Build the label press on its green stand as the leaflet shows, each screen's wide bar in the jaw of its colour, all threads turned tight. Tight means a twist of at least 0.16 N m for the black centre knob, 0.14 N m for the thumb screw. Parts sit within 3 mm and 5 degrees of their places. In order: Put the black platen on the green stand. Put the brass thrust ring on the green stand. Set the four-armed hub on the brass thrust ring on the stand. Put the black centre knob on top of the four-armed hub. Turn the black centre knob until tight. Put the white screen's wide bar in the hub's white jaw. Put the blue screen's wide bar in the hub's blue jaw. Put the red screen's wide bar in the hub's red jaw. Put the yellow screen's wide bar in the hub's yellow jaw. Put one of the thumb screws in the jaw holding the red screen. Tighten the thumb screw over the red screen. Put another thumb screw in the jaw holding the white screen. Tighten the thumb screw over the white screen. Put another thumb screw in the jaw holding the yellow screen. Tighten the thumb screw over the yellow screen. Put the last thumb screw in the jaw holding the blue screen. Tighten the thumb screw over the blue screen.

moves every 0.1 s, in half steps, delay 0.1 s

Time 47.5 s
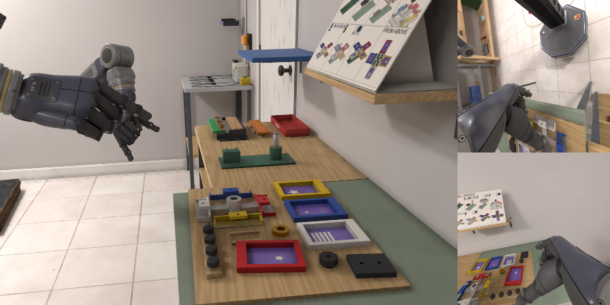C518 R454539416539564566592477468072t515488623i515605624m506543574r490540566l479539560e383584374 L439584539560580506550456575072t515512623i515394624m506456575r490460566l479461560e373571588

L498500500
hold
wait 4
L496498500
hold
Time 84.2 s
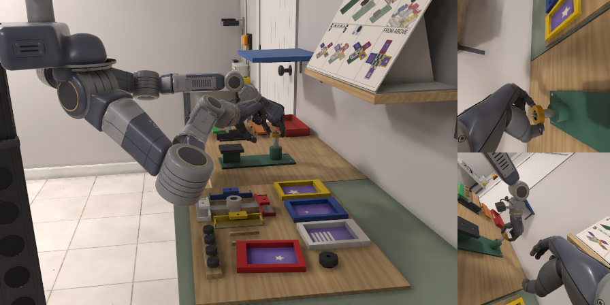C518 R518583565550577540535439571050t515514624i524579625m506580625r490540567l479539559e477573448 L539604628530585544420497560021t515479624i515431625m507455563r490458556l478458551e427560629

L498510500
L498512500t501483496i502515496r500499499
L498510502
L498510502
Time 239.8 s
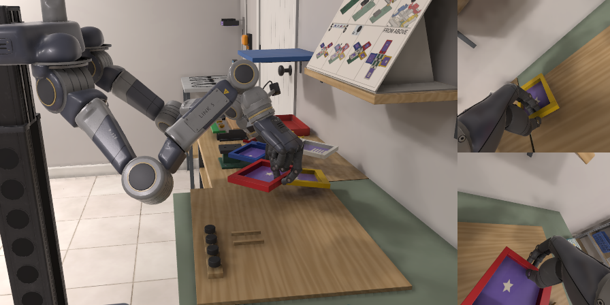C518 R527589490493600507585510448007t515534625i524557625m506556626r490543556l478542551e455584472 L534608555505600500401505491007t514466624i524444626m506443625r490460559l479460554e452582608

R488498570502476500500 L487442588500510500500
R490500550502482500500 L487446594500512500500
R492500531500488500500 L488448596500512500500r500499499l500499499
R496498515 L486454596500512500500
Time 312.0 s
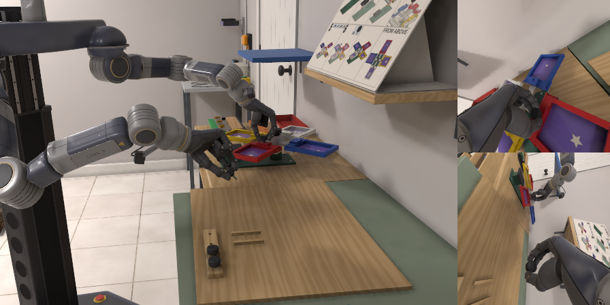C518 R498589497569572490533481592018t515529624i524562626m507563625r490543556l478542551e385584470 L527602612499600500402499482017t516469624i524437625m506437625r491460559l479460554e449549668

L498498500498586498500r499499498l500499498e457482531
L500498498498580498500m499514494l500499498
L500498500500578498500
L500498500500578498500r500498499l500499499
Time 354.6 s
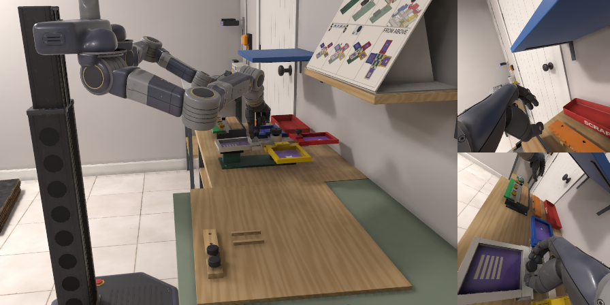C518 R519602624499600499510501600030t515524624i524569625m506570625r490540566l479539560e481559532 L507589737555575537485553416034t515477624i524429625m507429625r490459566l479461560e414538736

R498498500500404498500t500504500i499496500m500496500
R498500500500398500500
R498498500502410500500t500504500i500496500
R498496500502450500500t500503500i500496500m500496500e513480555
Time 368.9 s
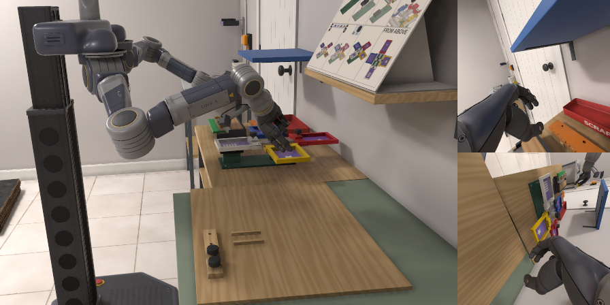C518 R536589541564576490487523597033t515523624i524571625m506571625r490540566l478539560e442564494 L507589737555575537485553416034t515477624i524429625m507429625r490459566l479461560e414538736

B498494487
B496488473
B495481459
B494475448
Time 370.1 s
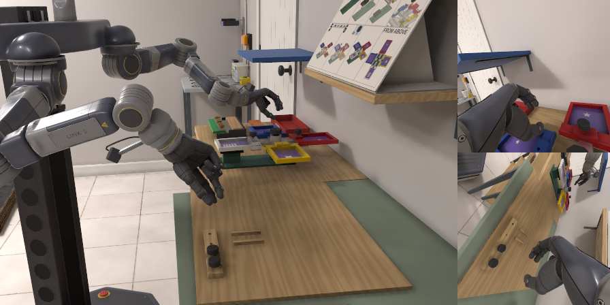C518 R482589450553576463532523592033t515523624i524571625m506571625r490540566l478539560e373565449 L542589639566575509450553432034t515477624i524429625m507429625r490459566l479461560e460538676

B494482461
B496488474
B499495487
B504498489
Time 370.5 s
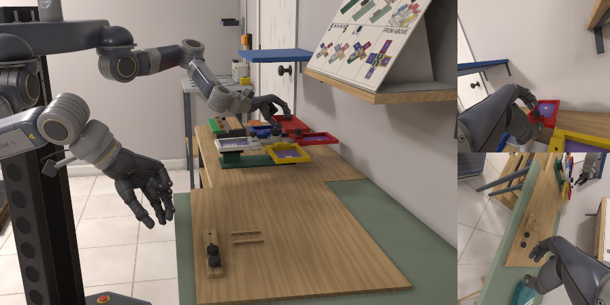C518 R463589434549576458541523588033t515523624i524571625m506571625r490540566l478539560e359565445 L543589615567575502443553437034t515477624i524429625m507429625r490459566l479461560e465538664

B511495477
B517491460
B520490454
L495496491 B517491460
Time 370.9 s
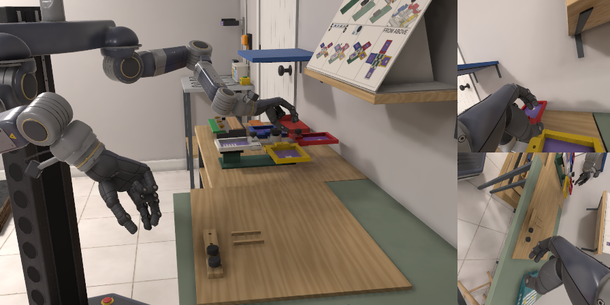C518 R455588423545576453549523584033t515523624i524571625m506571625r490540566l478539560e351564442 L551589597566575496437552442034t515477624i524429625m507429625r490459566l479461560e478538649

B510495477
hold
hold
hold
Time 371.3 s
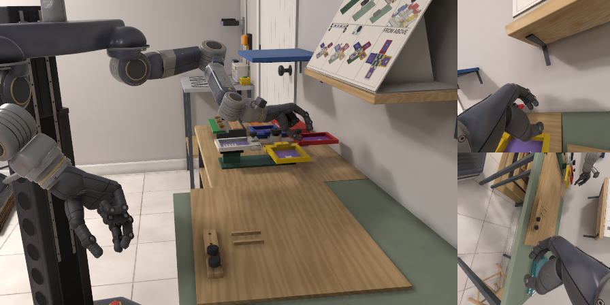C518 R449589414542576451553523581033t515523624i524571625m506571625r490540566l478539560e347565441 L554589582566575493434553446034t515477624i524429625m507429625r490459566l479461560e482538643

hold
hold
hold
hold
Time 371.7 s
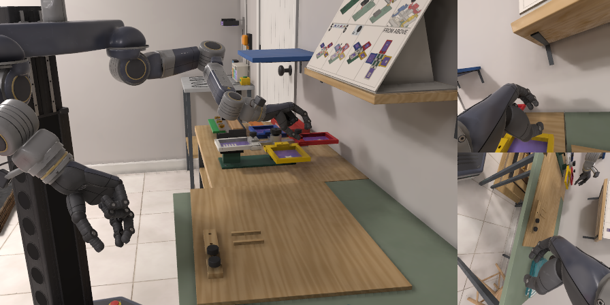C518 R449589415542576451553523581033t515523624i524571625m506571625r490540566l478539560e347565441 L554589583566575492434553446034t515477624i524429625m507429625r490459566l479461560e483538642

hold
hold
L498500500
L493502489502502502500
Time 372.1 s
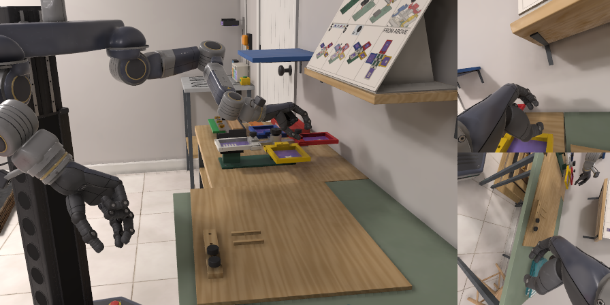C518 R449589415542576451553523581033t515523624i524571625m506571625r490540566l478539560e347564441 L554589583566575492434553446034t515477624i524429625m507429625r490459566l479461560e483538642

L487502477502506504500
L475504457505512505500
L464508440507518509500e518498470
L456512423509522511500e525496459
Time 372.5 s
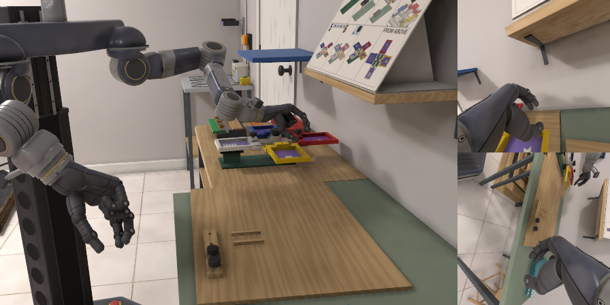C518 R449589415542576451553523581033t515523624i524571625m506571625r490540566l478539560e347565440 L550590576563577490429552452034t515477624i524429625m507429625r490459566l479461560e485538639

L453512413510524513500e528496448
L451514409510524513500e529496442
L451514409512524513500e527504442
L451512409512524513500e525506441
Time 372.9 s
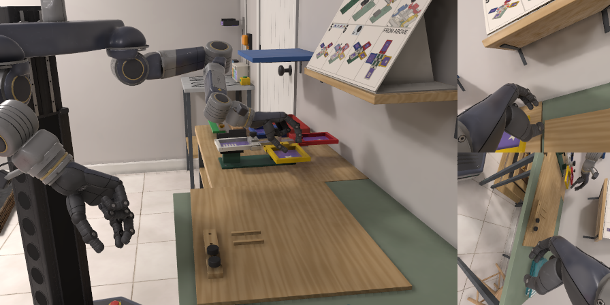C518 R449589415542576451553523581033t515523624i524571625m506571625r490540566l478539560e347565440 L540594557553583486418548469034t515477624i524429625m507429625r490459566l479461560e491538627

L451512411510524513500e522500435
L453512411510524513500e520498433
L453514411510524513500e516504434
L451516411510526513500e512508432
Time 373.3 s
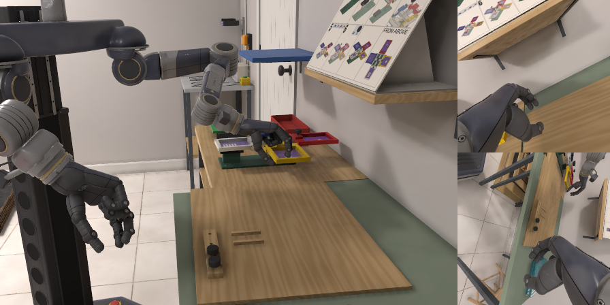C518 R449589415542576451553523581033t515523624i524571625m506571625r490540566l478539560e347564441 L529597537542589485409541489034t515477624i524429625m507429625r490459566l479461560e496538613

L451512411510526513500e510506432
L453510411510524513500e507504429
L453514411510524513500e503504425
L451516411512524513500e499508426
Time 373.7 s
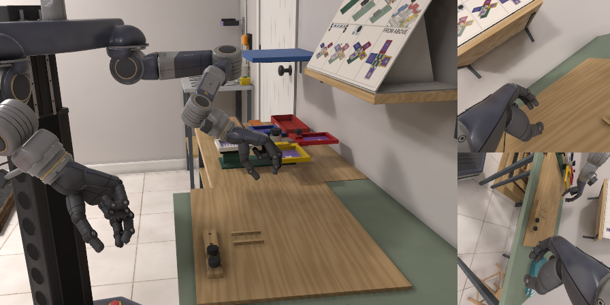C518 R449589415542576451553523581033t515523624i524571625m506571625r490540566l478539560e347564441 L518600517530594486406532509034t515477624i524429625m507429625r490459566l479461560e497539597

L453512409510524513500e495506426
L453512411510524513500e491506427
L453512411510524513500e487504429
L451512409510524513500e483506426
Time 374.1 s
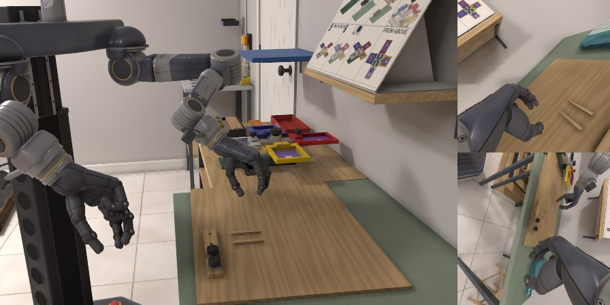C518 R449589415542576451553523581033t515523624i524571625m506571625r490540566l478539560e347565440 L508604497519598489406521528034t515477624i524429625m507429625r490459566l479461560e495540581

L451514409510526513500e477512426
L451514409510526513500e473512429
L453514411509524511500e467514427
L458512420507522511500e466516434
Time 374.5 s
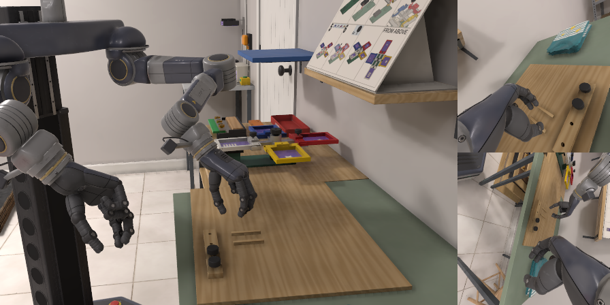C518 R449589415542576451553523581033t515523624i524571625m506571625r490540566l478539560e347565440 L497608476507600495412509547034t515477624i524429625m507429625r490459566l479461560e489543564

L463508432507518509500e464510440
L472508453505512507500
L482504472502508504500
L493500489500504502500
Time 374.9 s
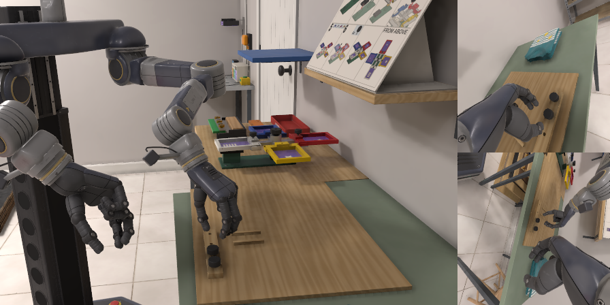C518 R449589415542576451553523581033t515523624i524571625m506571625r490540566l478539560e347564441 L489610463500600500418500557034t515477624i524429625m507429625r490459566l479461560e483545555

hold
hold
hold
L500498502
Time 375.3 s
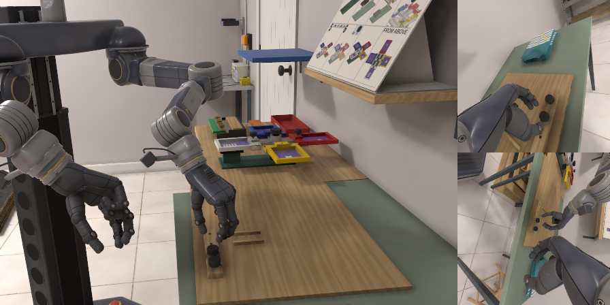C518 R449589415542576451553523581033t515523624i524571625m506571625r490540566l478539560e347564441 L489610462500600500419500558034t515477624i524429625m507429625r490459566l479461560e483545554

L500502502
L500508500
L500516500
L498526500
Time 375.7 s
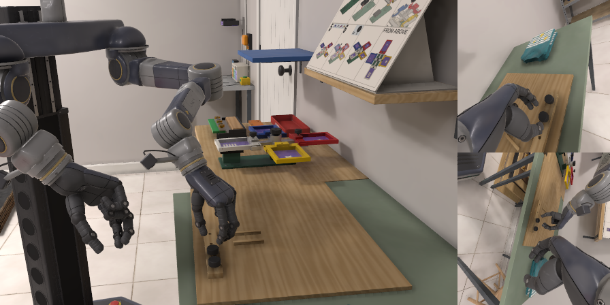C518 R449589415542576451553523581033t515523624i524571625m506571625r490540566l478539560e347564441 L489612461500600500419500558034t515477624i524429625m507429625r490459566l479461560e482546554

L498532500498502498500
L498532502
L500524504t500495500i500505500m500505500
L498512502
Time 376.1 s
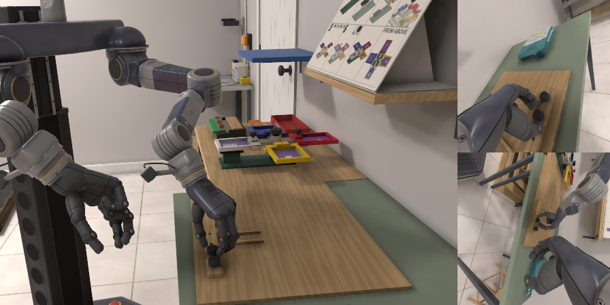C518 R449589415542576451553523581033t515523624i524571625m506571625r490540566l478539560e347564441 L489619461501600500419501559032t515477624i524430625m507430625r490459566l479461560e482550554

L500504502i500505500
Lt500496500i500505500m500505500
Lt500496500i500505500
Lt500501500i500505500m500505500
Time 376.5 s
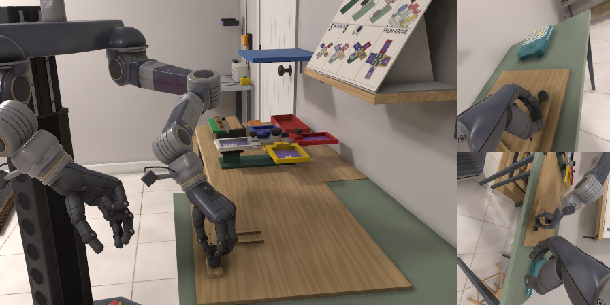C518 R449589415542576451553523581033t515523624i524571625m506571625r490540566l478539560e347564441 L489619461501600500419501559021t515472625i524436626m507436625r490459566l479461560e481550553

Lt500499500i500501500m500501500
Lt501493498i499503499m500502499r500500499l500500499
Lt502486496i499504498m499503498r500500497l501500497
R503500506502502500500 L498496502t502485496i499506498m499505498
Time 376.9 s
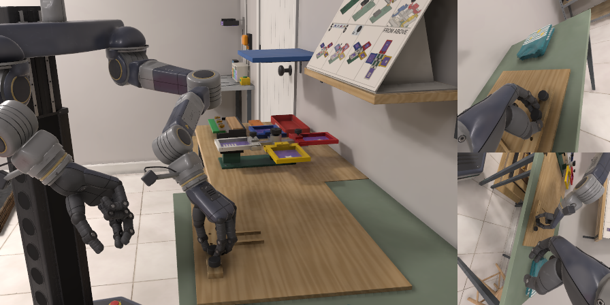C518 R449589415542576451553523581033t515523624i524571625m506571625r490540566l478539560e347564441 L489619461501600500419501559019t515471624i524437626m506437625r490459565l479461559e481550554

R509502511504504502500 L498494504t501487497r500500497l501499497
R521508520508508503500 L498486504500498502500i499508498r500500497l501499497
R534512528513514506500 L498478504m500506498e499486494
R545518537519518508500 L498466502r500500497l500500498e502478498
